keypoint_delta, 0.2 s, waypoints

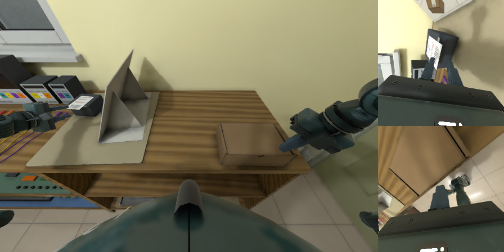R 291 316 224, -27 95 16, 82 31 -48, 0. L -574 368 461, 10 43 90, -5 90 -43, 31. Base. Head 0 45. Camera 1260, 0 71 71, 100 0 0

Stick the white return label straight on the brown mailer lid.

R500500500496499502504502498 L503501521 B500500500
